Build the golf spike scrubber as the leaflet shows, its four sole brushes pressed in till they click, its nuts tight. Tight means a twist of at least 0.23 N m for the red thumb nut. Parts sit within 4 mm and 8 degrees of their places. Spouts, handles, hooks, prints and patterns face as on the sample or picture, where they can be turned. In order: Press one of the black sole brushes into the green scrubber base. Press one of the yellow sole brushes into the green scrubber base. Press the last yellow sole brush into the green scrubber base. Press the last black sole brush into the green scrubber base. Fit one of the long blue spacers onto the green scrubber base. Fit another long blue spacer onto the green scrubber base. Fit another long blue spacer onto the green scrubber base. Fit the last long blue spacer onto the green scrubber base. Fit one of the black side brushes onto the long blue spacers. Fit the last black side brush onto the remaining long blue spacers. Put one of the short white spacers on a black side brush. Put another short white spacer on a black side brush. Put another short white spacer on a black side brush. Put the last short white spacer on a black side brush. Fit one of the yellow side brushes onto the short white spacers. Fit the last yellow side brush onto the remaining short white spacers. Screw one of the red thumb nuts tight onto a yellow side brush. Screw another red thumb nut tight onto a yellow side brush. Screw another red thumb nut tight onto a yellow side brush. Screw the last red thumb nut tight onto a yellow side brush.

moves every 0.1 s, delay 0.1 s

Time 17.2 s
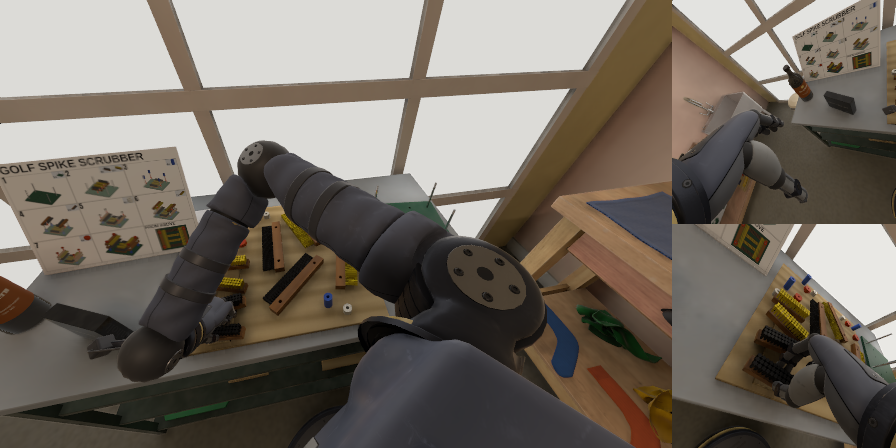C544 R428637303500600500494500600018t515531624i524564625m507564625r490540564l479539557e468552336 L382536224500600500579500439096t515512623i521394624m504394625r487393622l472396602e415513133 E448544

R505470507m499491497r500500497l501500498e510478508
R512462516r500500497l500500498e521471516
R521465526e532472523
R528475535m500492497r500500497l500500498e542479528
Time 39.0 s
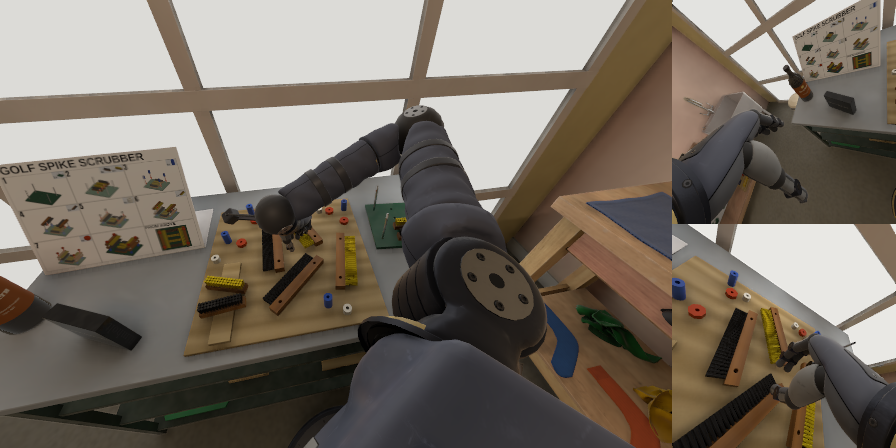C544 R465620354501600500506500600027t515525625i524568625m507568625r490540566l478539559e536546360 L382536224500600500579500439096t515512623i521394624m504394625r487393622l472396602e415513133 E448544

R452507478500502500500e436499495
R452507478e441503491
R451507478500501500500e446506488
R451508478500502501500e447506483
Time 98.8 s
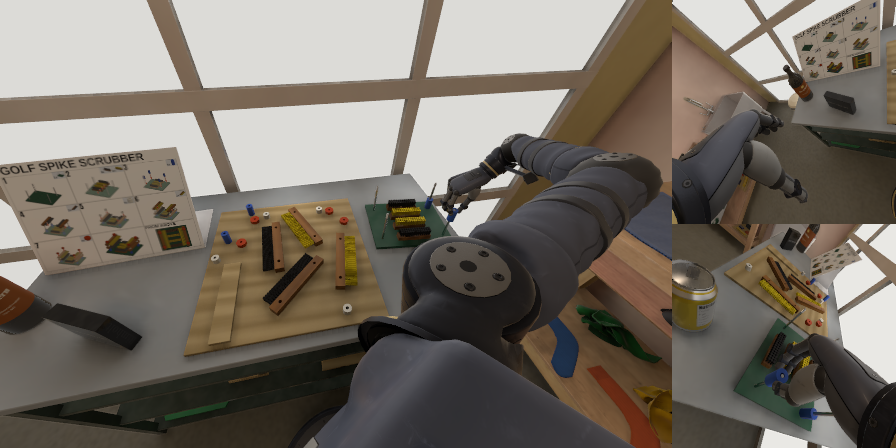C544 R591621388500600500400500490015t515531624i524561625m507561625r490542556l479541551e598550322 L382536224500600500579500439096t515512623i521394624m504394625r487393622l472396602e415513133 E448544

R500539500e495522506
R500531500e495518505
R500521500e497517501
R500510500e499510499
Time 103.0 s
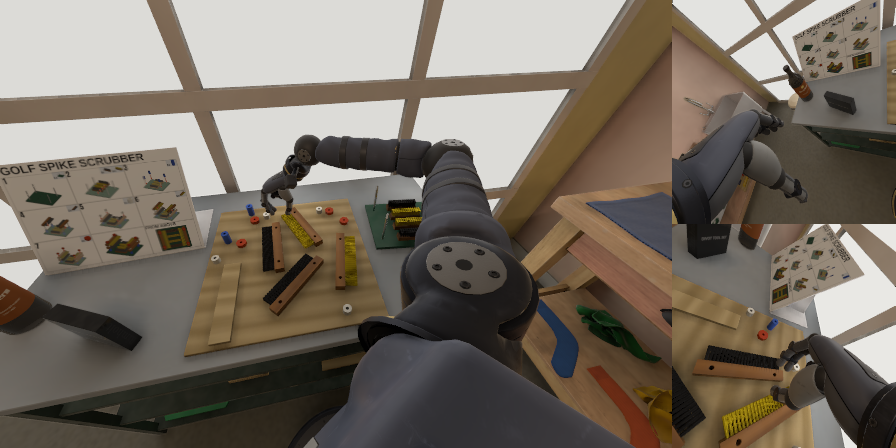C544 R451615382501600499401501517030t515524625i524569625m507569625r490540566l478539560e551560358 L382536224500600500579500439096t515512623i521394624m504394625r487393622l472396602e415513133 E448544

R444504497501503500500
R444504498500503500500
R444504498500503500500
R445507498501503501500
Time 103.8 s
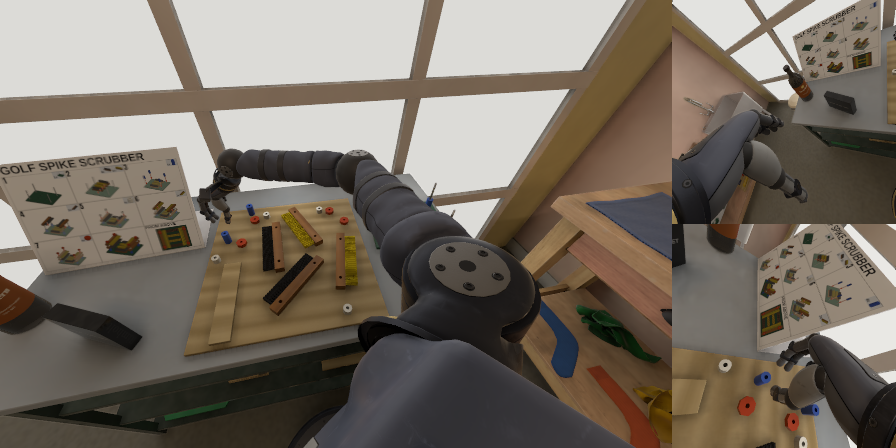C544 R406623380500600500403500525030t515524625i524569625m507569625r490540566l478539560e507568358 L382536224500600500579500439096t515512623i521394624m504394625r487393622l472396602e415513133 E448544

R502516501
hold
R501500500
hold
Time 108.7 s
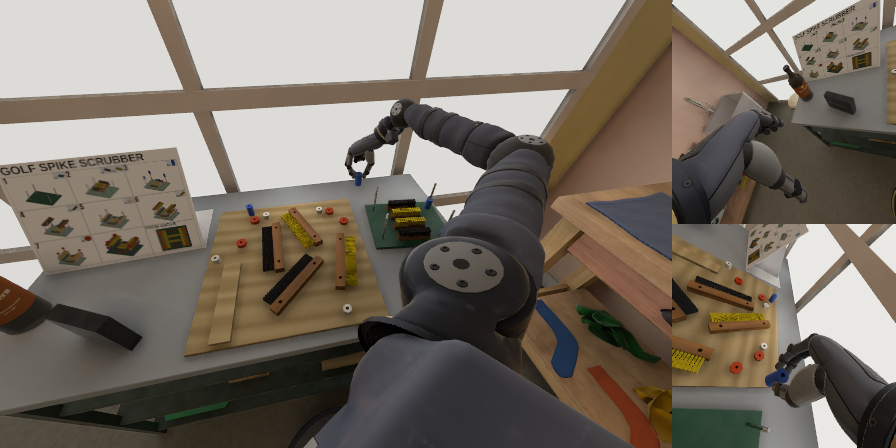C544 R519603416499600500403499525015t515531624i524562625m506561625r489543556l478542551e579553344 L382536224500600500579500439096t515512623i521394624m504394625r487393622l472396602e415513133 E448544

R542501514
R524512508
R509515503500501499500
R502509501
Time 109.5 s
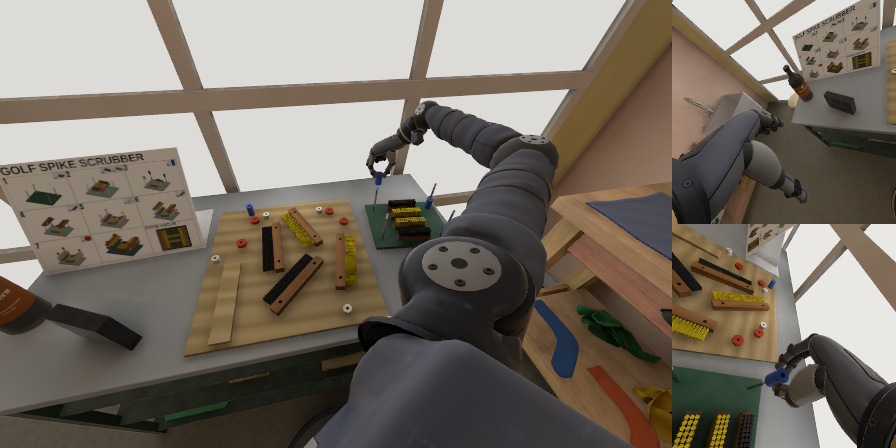C544 R534606421500600500403500526015t515531624i524562625m506561625r489543556l478542551e580552343 L382536224500600500579500439096t515512623i521394624m504394625r487393622l472396602e415513133 E448544

R499506500
R500507500
R500507500
R500507499
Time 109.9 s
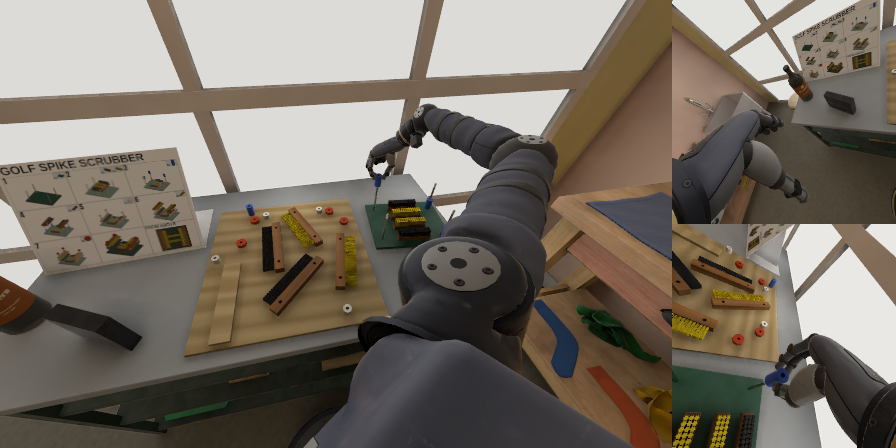C544 R534609421500600500403500526015t515531624i524562625m506561625r489543556l478542551e580552343 L382536224500600500579500439096t515512623i521394624m504394625r487393622l472396602e415513133 E448544

R500506499
hold
hold
R500500500
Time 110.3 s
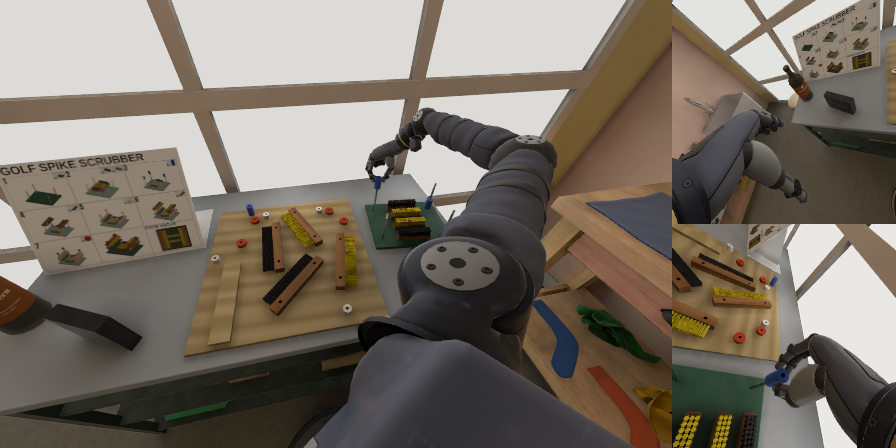C544 R534611421500600500403500526015t515531624i524562625m506561625r489543556l478542551e580553343 L382536224500600500579500439096t515512623i521394624m504394625r487393622l472396602e415513133 E448544

hold
R500502500
R500510500
R500521500
R500532500
R500539500
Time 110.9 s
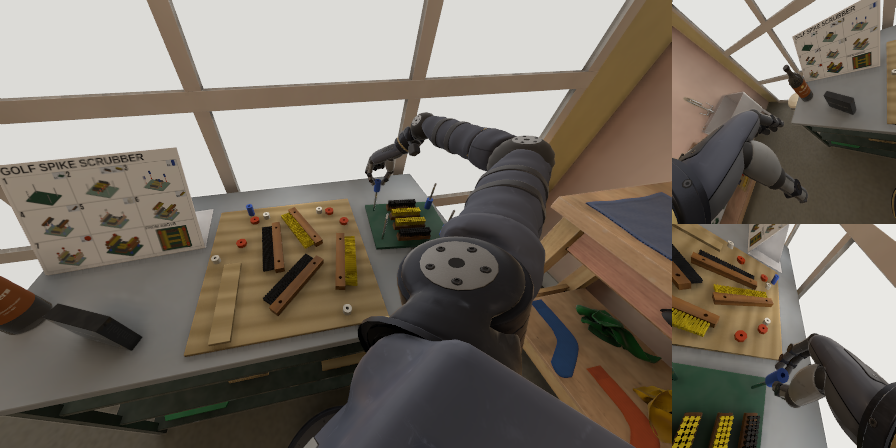C544 R534615421500600500403500525015t515531624i524562625m506561625r489543556l478542551e579553344 L382536224500600500579500439096t515512623i521394624m504394625r487393622l472396602e415513133 E448544

R500541500
R500539500
R500531499
R500521499
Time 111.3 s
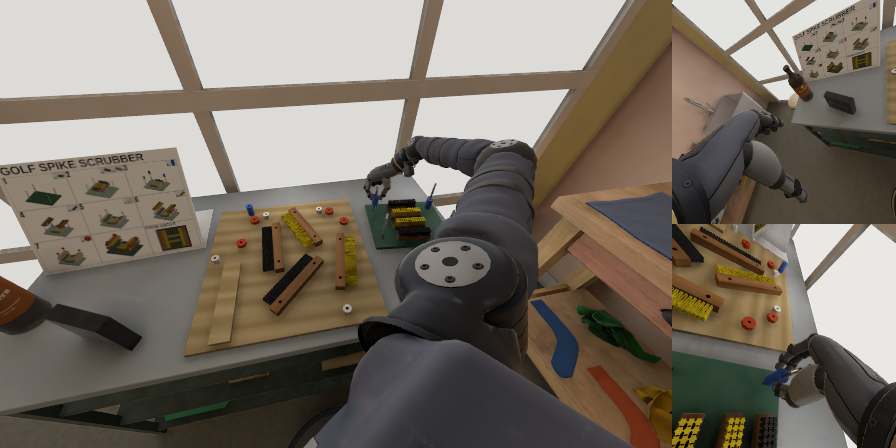C544 R534632421500600500403500526015t515531624i524561625m506561625r489543556l478542551e575556347 L382536224500600500579500439096t515512623i521394624m504394625r487393622l472396602e415513133 E448544

R500511500
hold
hold
hold
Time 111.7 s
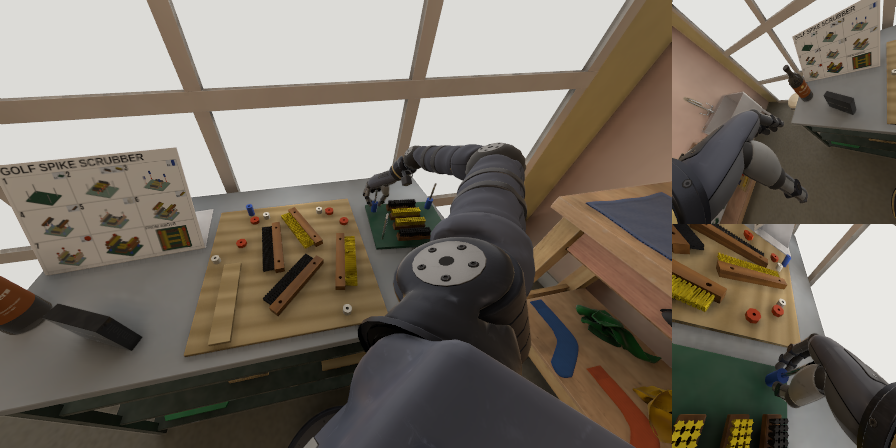C544 R534638421500600500403500526015t515531624i524561625m506560625r489543556l478542551e573558348 L382536224500600500579500439096t515512623i521394624m504394625r487393622l472396602e415513133 E448544

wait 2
R500500500t500506498i499497499m500497499
Rt500499500i500499500m500499500
R500499500t500499500i500502500m500502500
R500496500t500498500i500503500m500503500
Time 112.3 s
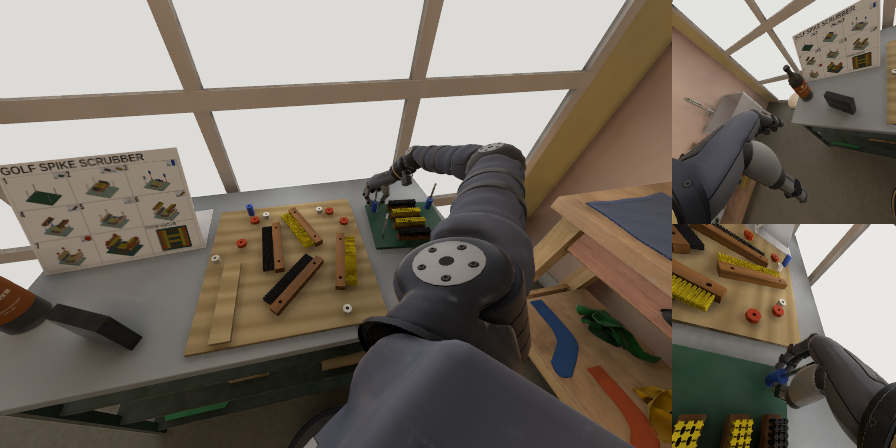C544 R534638421500600500403500525017t515529624i524562625m506561625r489543556l478542551e573558348 L382536224500600500579500439096t515512623i521394624m504394625r487393622l472396602e415513133 E448544

R500486500t500497500i500504500m500504500
R500473500t500496500i500505500m500506500r500499502l500499501
R500458500i500504500m500506500r500498506l501498505
R498449499i500503500r500499504l500499503
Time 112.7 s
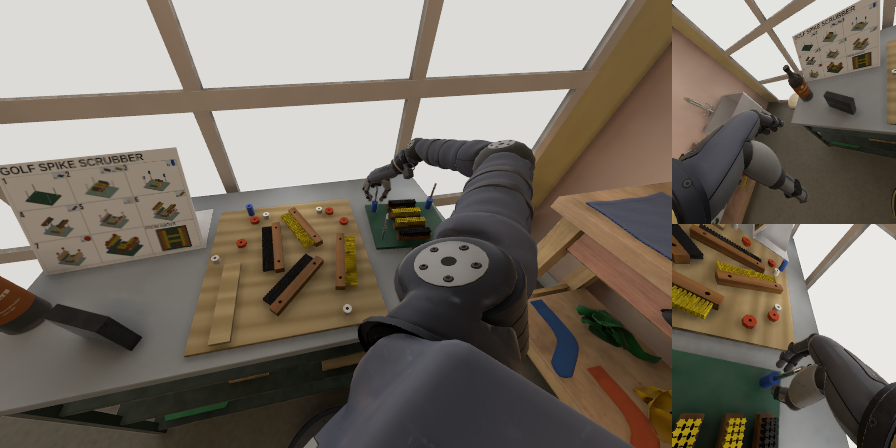C544 R534630421500600500403500525026t515525624i524567625m506567625r490542557l478542552e575556346 L382536224500600500579500439096t515512623i521394624m504394625r487393622l472396602e415513133 E448544

R490449499500501500500l501499505
R478457499500503500500r500499505l501499504
R462477499500506500500
R449497498500509500500r500500504l501499502
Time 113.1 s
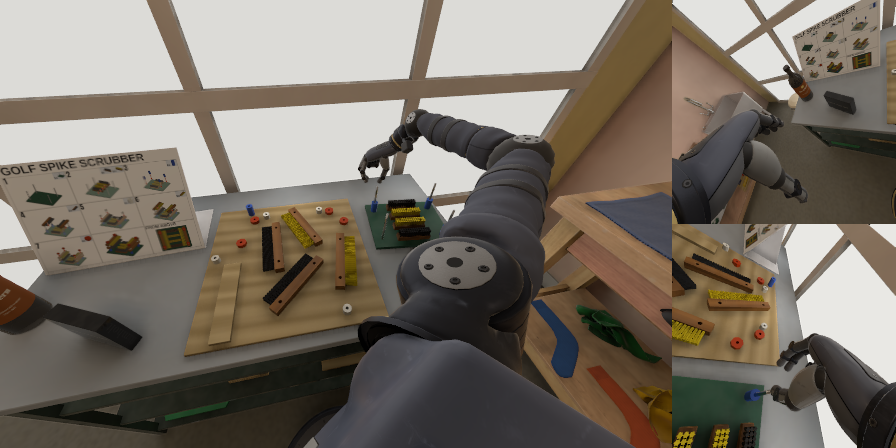C544 R527610421500600501404500529030t515524624i524569625m506569625r490540563l478540558e579553344 L382536224500600500579500439096t515512623i521394624m504394625r487393622l472396602e415513133 E448544

R443507498499510500500r500500502
R442509498500510500500l500500501
R443510497500510501500
R444509497500509501500e476507515
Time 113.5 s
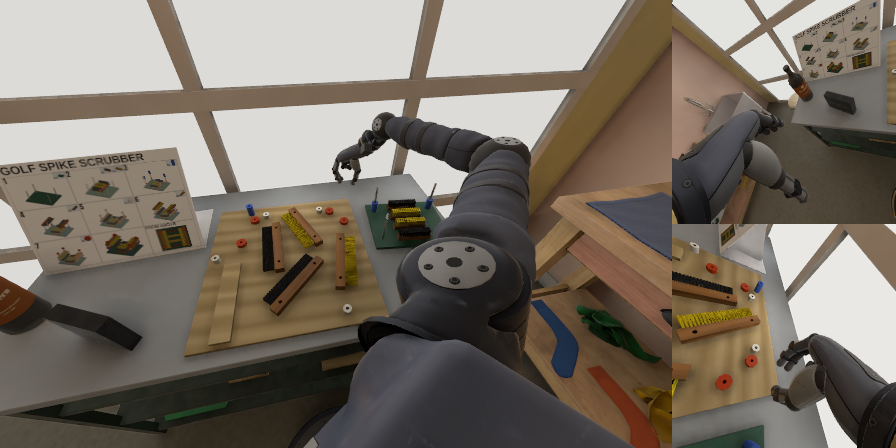C544 R503613420501600500409500542030t515524624i524569625m506570625r490540566l479539560e573555348 L382536224500600500579500439096t515512623i521394624m504394625r487393622l472396602e415513133 E448544

R444509497500509500500e472506516
R443509498500510500500e468505516
R443510498500510500500e464507515
R444509498500510500500
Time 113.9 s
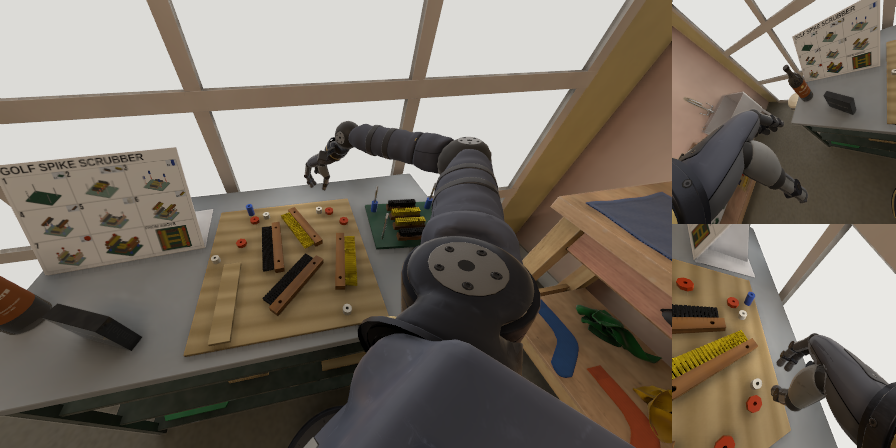C544 R478617419500600500416500555030t515524624i524569625m506570625r490540566l478539560e561558354 L382536224500600500579500439096t515512623i521394624m504394625r487393622l472396602e415513133 E448544

R444510497500510500500
R444509497501510501500
R444509497501509501500
R444509498500509500500
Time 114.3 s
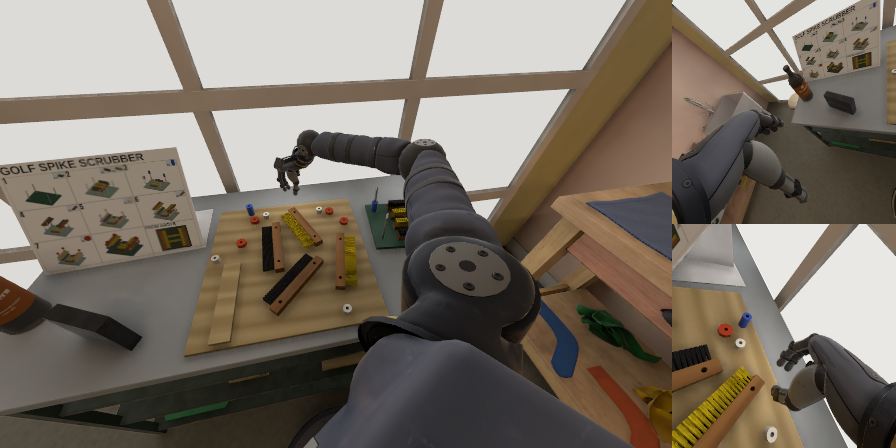C544 R454621417500600500425500566030t515524624i524569625m506570625r490540566l478539560e542562360 L382536224500600500579500439096t515512623i521394624m504394625r487393622l472396602e415513133 E448544

R444509498500510500500
R444509498501510500500
R444509497501510500500e440503491
R447510497500509500500
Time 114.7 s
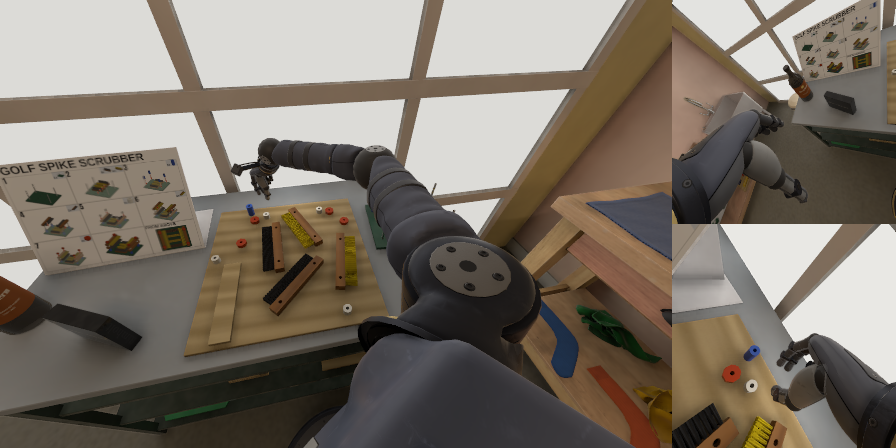C544 R429625416500600500435500576030t515524624i524569625m506570625r490540566l478539560e518565360 L382536224500600500579500439096t515512623i521394624m504394625r487393622l472396602e415513133 E448544

R463513498500506500500
R481516499501504500500
R494511501
hold
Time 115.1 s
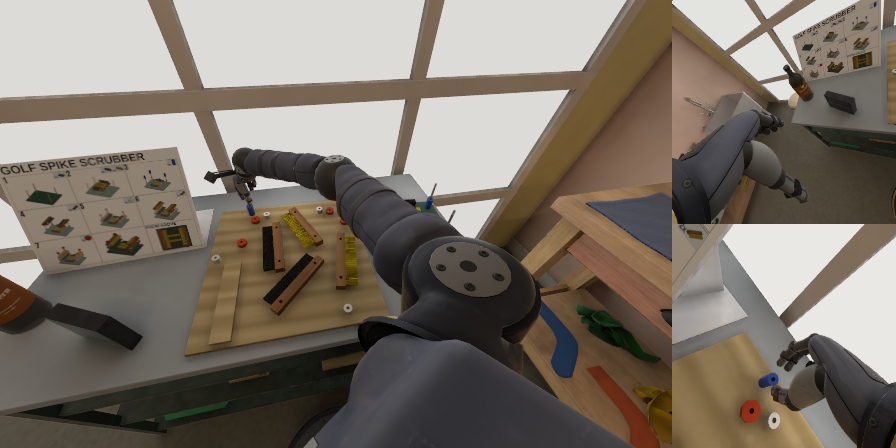C544 R415631416500600500442500582030t515524624i524569625m506570625r490540566l478539560e498568354 L382536224500600500579500439096t515512623i521394624m504394625r487393622l472396602e416513133 E448544

hold
R500500500
hold
R500501500
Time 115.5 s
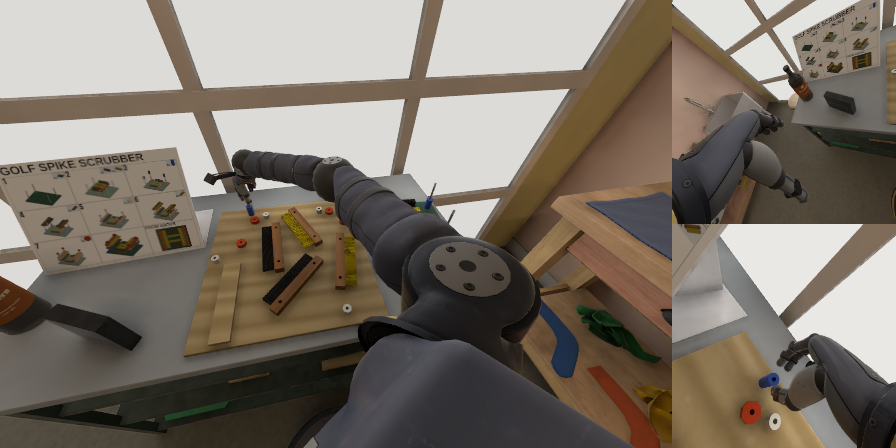C544 R415631416500600500442500582030t515524624i524569625m506570625r490540566l478539560e497568354 L382536224500600500579500439096t515512623i521394624m504394625r487393622l472396602e415513133 E448544

R501507500
R501514501
R500518500
R500517500
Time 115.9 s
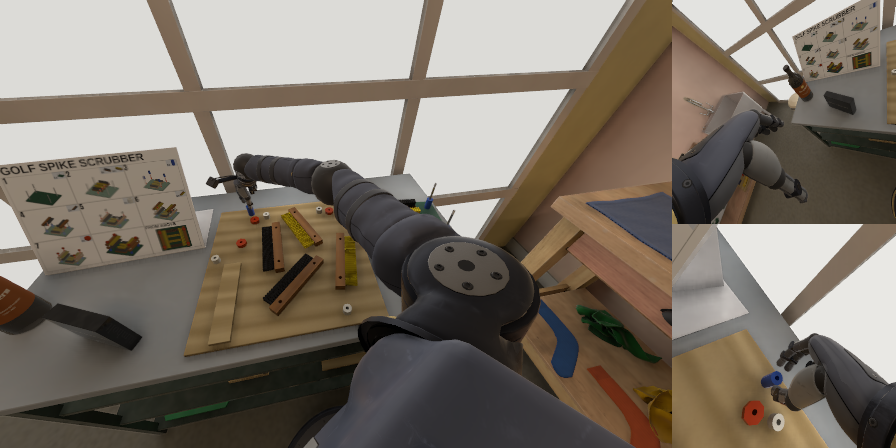C544 R415635416500600500442500582030t515524624i524569625m506570625r490540566l478539560e496570353 L382536224500600500579500439096t515512623i521394624m504394625r487393622l472396602e415513133 E448544

R500509500
hold
hold
R500500500
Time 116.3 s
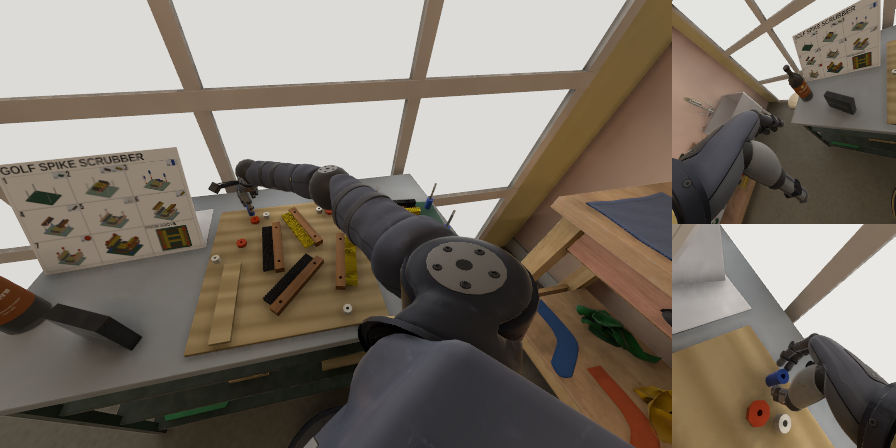C544 R415639416500600500442500582030t515524624i524569625m506570625r490540566l478539560e495572352 L382536224500600500579500439096t515512623i521394624m504394625r487393622l472396602e415513133 E448544

hold
hold
Rt500503500i500497500m500496500
Rt500504500i500496500
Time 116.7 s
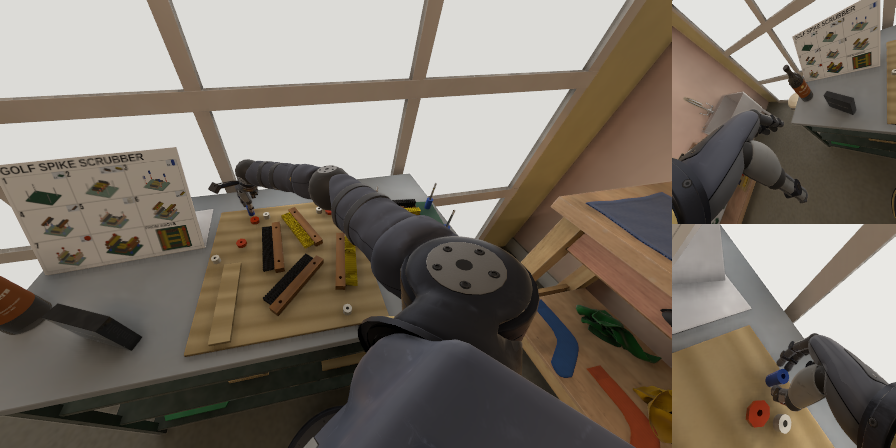C544 R415639416500600500442500582030t515524624i524569625m506569625r490540566l478539560e494572352 L382536224500600500579500439096t515512623i521394624m504394625r487393622l472396602e415513133 E448544

Rm500496500
Rt500503500i500496500m500496500
Rt500503500i500496500m500496500
Rt500503500i500496500m500495500
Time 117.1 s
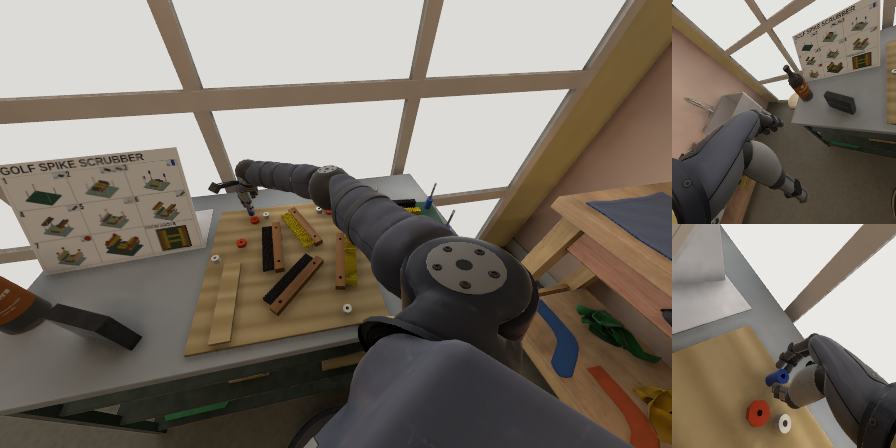C544 R415639416500600500442500582020t515529624i524564625m506564625r490540566l478539560e494572352 L382536224500600500579500439096t515512623i521394624m504394625r487393622l472396602e415513133 E448544

Rt500499500i500496500m501500500
Ri500496500m500501500
Ri500496500
Rt501504500i499500500m500498500
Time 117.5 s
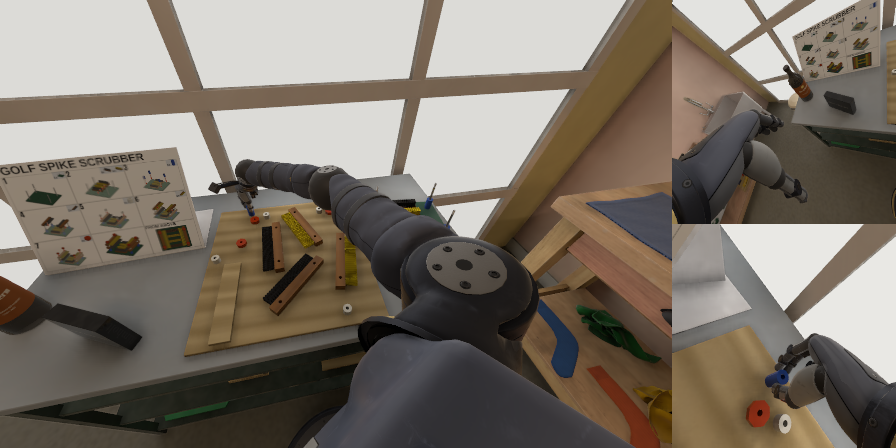C544 R415639416500600500442500582019t515528624i524559625m506563625r490540566l478539560e494572352 L382536224500600500579500439096t515512623i521394624m504394625r487393622l472396602e415513133 E448544

Rt501509498i499499499m500495498r500501498l501500498
Rt501508499m500496499r500500497l501500497
R501498500i500497499m500496499
R501488500t500508498i500496499r500500497l501500497
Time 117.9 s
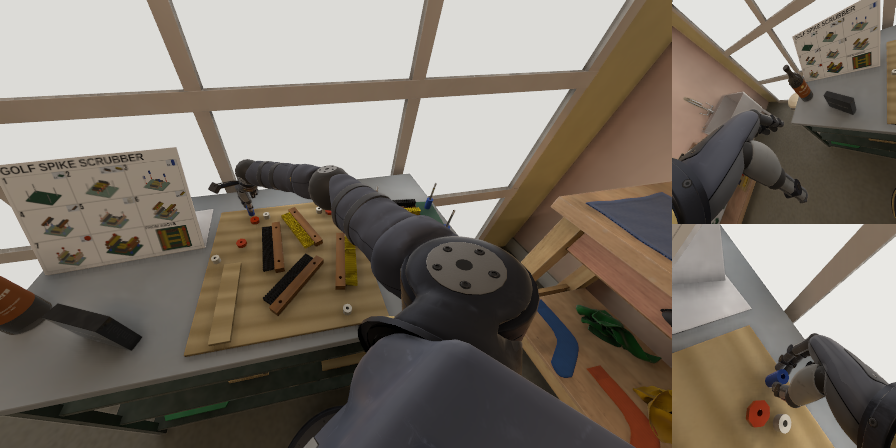C544 R415639416500600500442500582016t515530624i524560625m507562625r490540564l479539558e494572352 L382536224500600500579500439096t515512623i521394624m504394625r487393622l472396602e415513133 E448544

R504478499500498500500t500509498m499495498r500500497
R518473495500491500500i499496499l500500498
R533472491500484500500r500501497l500500498e555484520
R545478489499479500500m500495498l500500498e564486516
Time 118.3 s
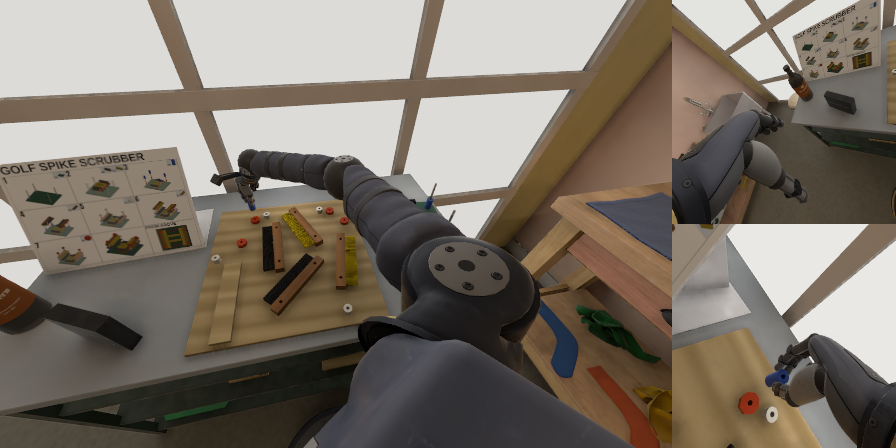C544 R420629415500600501435500576015t515530624i524560625m506562625r490540561l479539555e503569356 L382536224500600500579500439096t515512623i521394624m504394625r487393622l472396602e416513133 E448544

R551484487499475500500t501510497i499495498m500494498r500501497l500501498
R552488486499474500500t501512496i499494498l500501498
R552489486499474500500r500501498
R551488486499474500500m500494497l500501499
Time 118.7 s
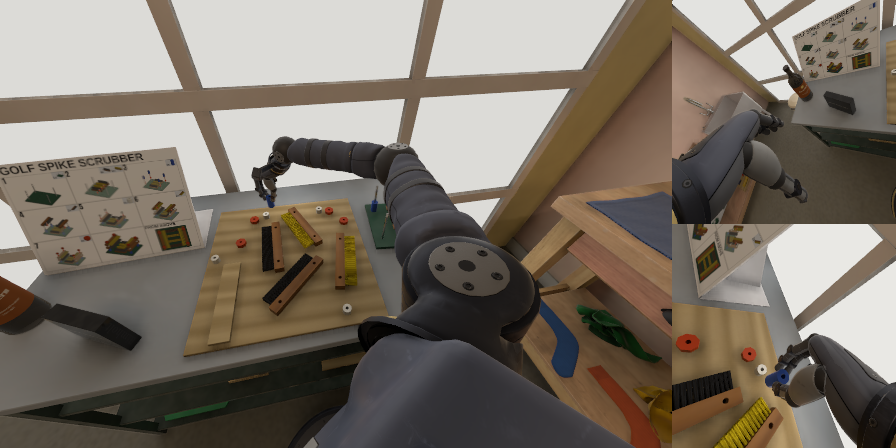C544 R441622409500600501412500548015t515531624i524559625m506562625r490541557l478540552e529564361 L382536224500600500579500439096t515512623i521394624m504394625r487393622l472396602e415513133 E448544

R552488486499474500500m500493497r500501499l500501499
R552488486499474500500r500501499l500501499
R552488486499474500500
R552488486499474500500
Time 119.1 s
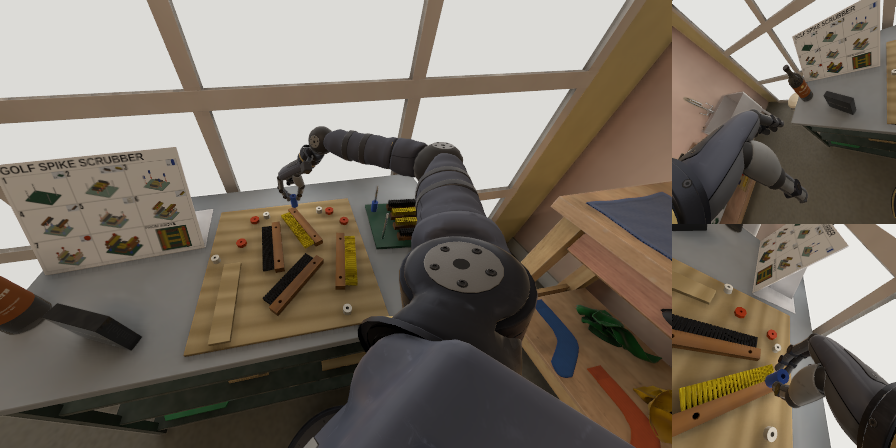C544 R464617403500600501401500512015t515530624i524559625m506561625r490542556l478541551e550562358 L382536224500600500579500439096t515512623i521394624m504394625r487393622l472396602e415513133 E448544

R552489486499474500500
R552488486500474500500
R552488486500474500500
R552489486499474500500
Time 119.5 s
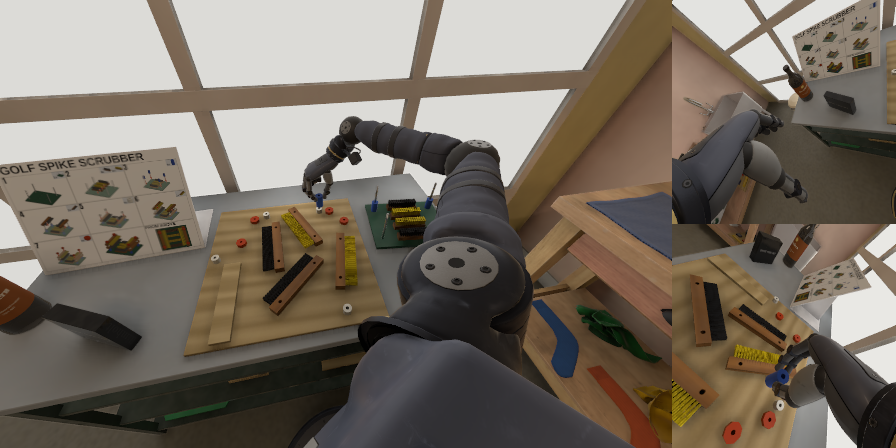C544 R486612397500600501403500474015t515530624i524559625m506561625r490542556l478542551e564559353 L382536224500600500579500439096t515512623i521394624m504394625r487393622l472396602e415513133 E448544

R552489487499474500500
R552488487499474499500
R552488486499474499500
R552489486499474499500
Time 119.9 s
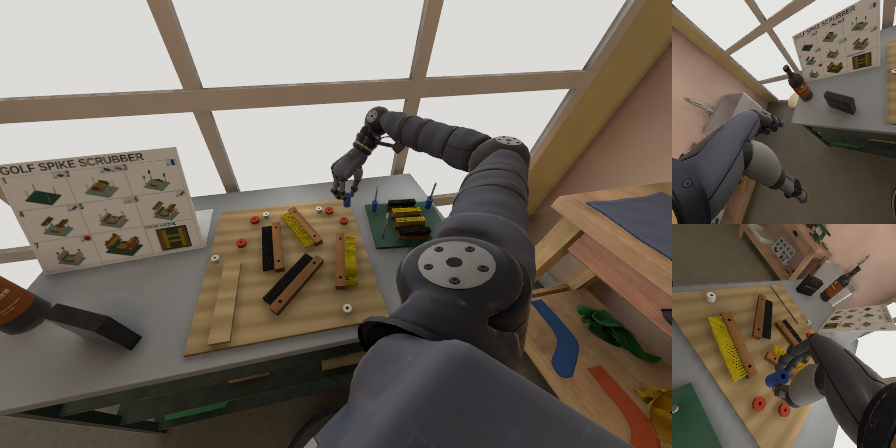C544 R508607391500600501420500439015t515530624i524559625m506561625r490542556l478542551e573555348 L382536224500600500579500439096t515512623i521394624m504394625r487393622l472396602e415513133 E448544

R552489486499474500500
R551489486499475500500
R548492488499477499500
R533504492500484499500e509499494
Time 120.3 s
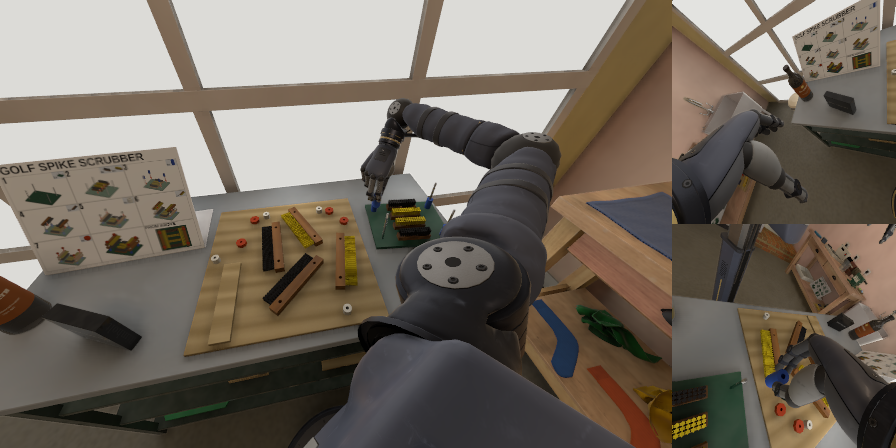C544 R531602385499600500448500415015t515530624i524559625m506561625r490542556l478542551e580551343 L382536224500600500579500439096t515512623i521394624m504394625r487393622l472396602e415513133 E448544

R516514496500492499500
R504512499499496500500t499510498i499495499m500495498r499501500
R501505500t499508498i499496499
R500501500
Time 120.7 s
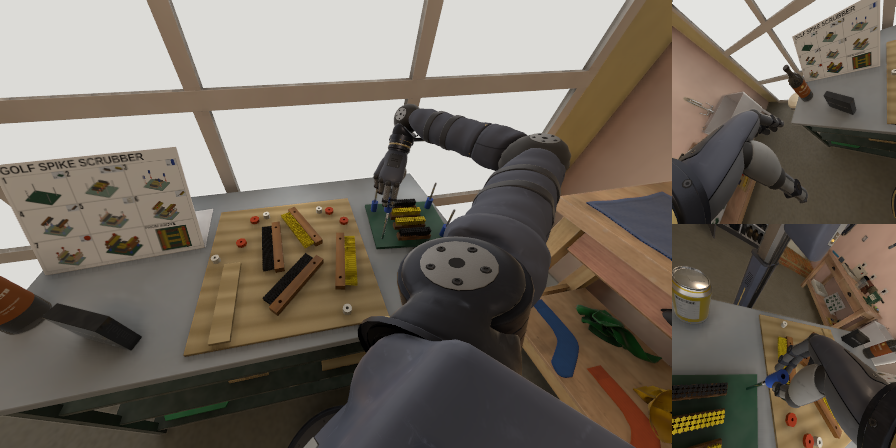C544 R537606383499600500459500409015t514530624i524559625m506561625r490543556l478542551e582551341 L382536224500600500579500439096t515512623i521394624m504394625r487393622l472396602e415513133 E448544

Ri499497499m500496499
Rt501509498
R501500499
R502501499
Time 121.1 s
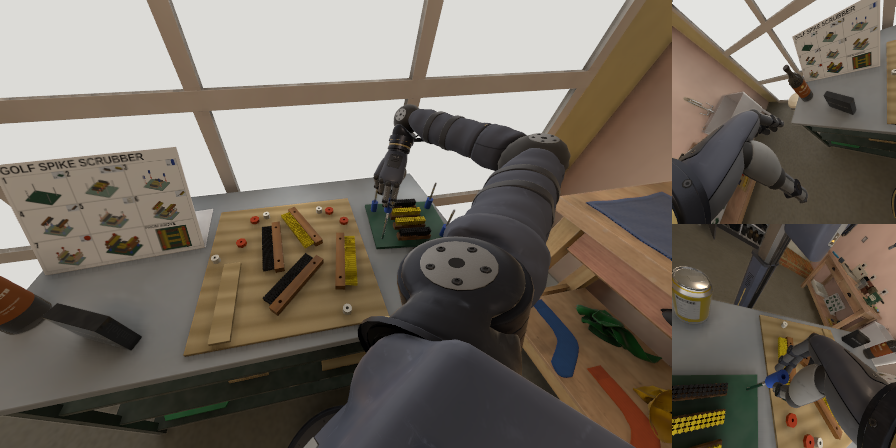C544 R537606383500600500459500409015t514530624i523559625m506562626r489543556l478542551e582551341 L382536224500600500579500439096t515512623i521394624m504394625r487393622l472396602e415513133 E448544

R502503499
R501505500
R500506500
R500506500
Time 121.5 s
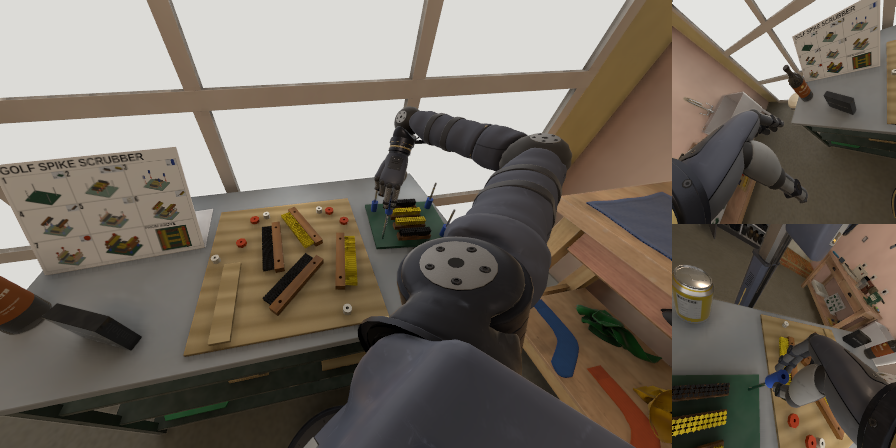C544 R538607383500600500459500409015t514530624i523559625m506562626r489543556l478542551e582551341 L382536224500600500579500439096t515512623i521394624m504394625r487393622l472396602e415513133 E448544

R500506500
R500506500
hold
hold
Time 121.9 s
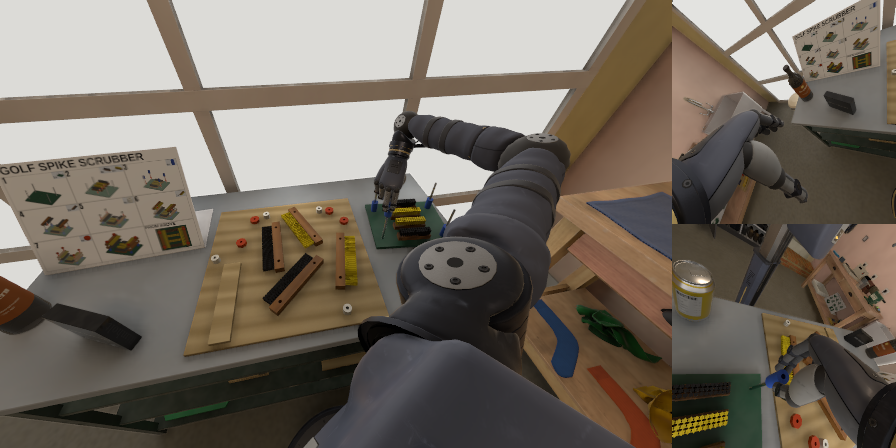C544 R538610383500600500459500409015t514530624i523559625m506562626r489543556l478542551e582551341 L382536224500600500579500439096t515512623i521394624m504394625r487393622l472396602e415513133 E448544

hold
R500511500
R500523500
R500532500
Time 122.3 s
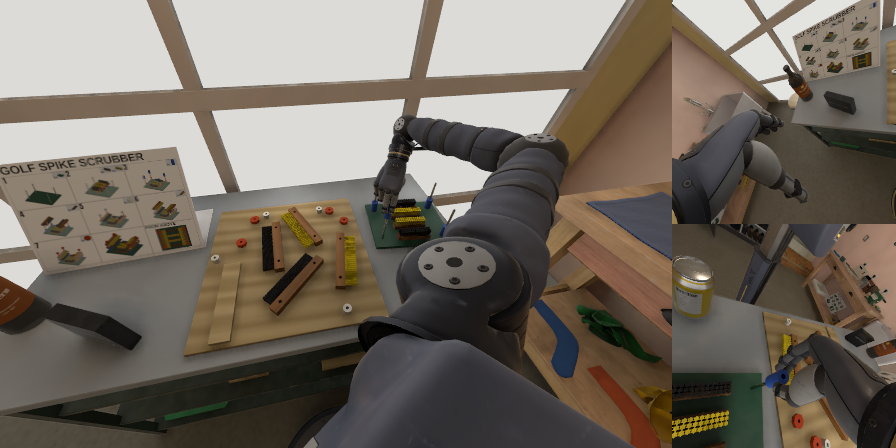C544 R538613383500600500459500409015t514530624i523559625m506562626r489543556l478542551e582551341 L382536224500600500579500439096t515512623i521394624m504394625r487393622l472396602e415513133 E448544

R500538500
R500541500m500494498
R500539499
R500531499t502510497i500495498m500494497
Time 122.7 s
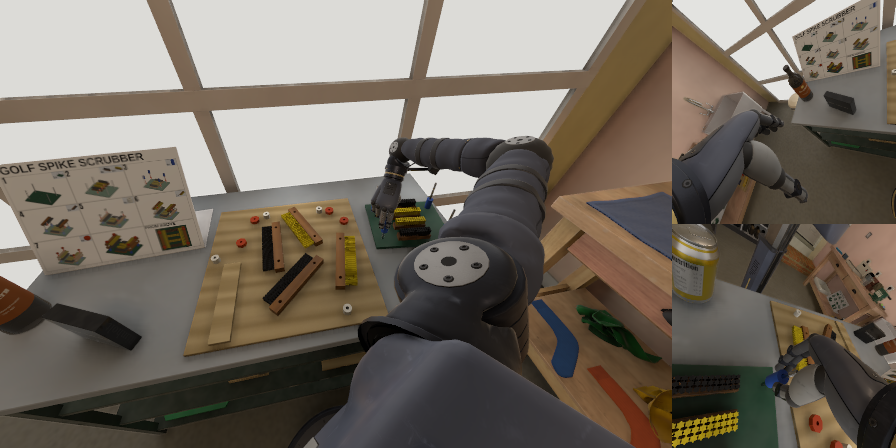C544 R538630383500600499459499409015t514530624i523559625m506562626r489543556l478542551e579553344 L382536224500600500579500439096t515512623i521394624m504394625r487393622l472396602e415513133 E448544

R500521500t502512497m499493497
R500510500t501511497m499494497
R500503499t501509498i499497499m500496498
Rm500496498
